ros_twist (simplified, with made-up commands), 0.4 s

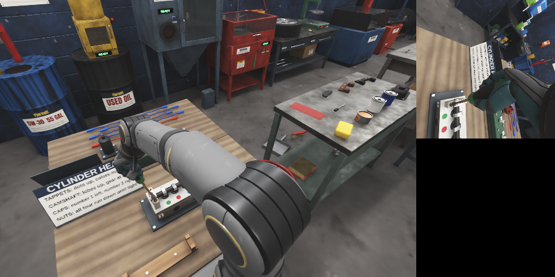R 451 85 282, 1 -25 -97, 75 64 -15, 22, tips 13 21 104, 21 55 105, 6 56 105. Base. Camera 10 113 754, 64 -41 -65, -54 -84 0

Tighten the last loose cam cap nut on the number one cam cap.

twist: {linear: {x: 0.001, y: -0.009, z: 0.003}, angular: {x: 0.05, y: -0.20, z: -1.03}}
gripper: {position: 0.007}
thumb: {thumb_x: 0.000, thumb_y: 0.000, thumb_z: 0.000}
index: {index_x: 0.000, index_y: 0.000, index_z: 0.000}
middle: {middle_x: 0.000, middle_y: 0.000, middle_z: 0.000}
cmd_vel: {linear: {x: 0.000, y: 0.000}, angular: {z: 0.000}}
